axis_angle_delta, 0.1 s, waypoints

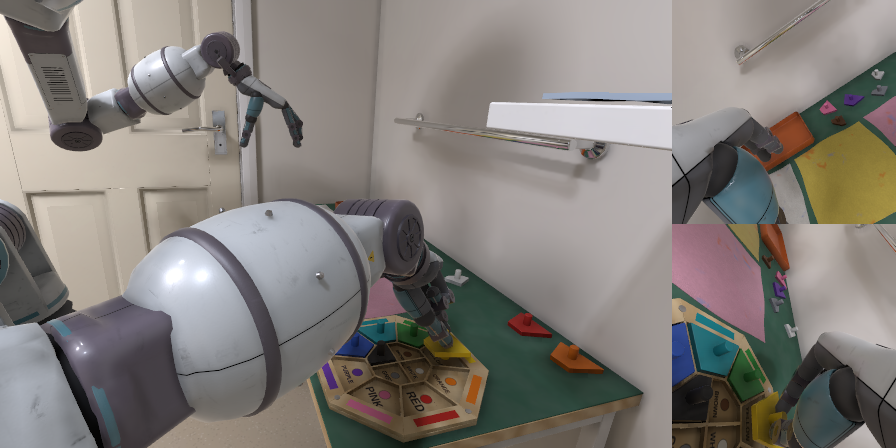R 614 -203 798, 47 -19 -86, 55 83 12, 0, tips 21 42 153, 25 70 155, 9 56 79. L 434 415 1015, 0 0 -100, -100 0 0, 119, tips 21 14 152, 30 -130 154, 6 -130 154. Base. Camera 302 -633 1128, 28 91 -31, 96 -29 3

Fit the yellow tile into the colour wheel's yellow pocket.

right position: 0.0 0.1 -0.5; rotation: -0.47 0.85 -0.25 0.1; gripper: 0.0; thumb: 0.2 1.1 -0.3; index: 0.1 -1.1 -0.4; middle: 0.0 0.0 0.0
left position: 0.1 0.0 0.0; rotation: 0.38 0.93 0.00 0.1
base: 0.0 0.0 0.0
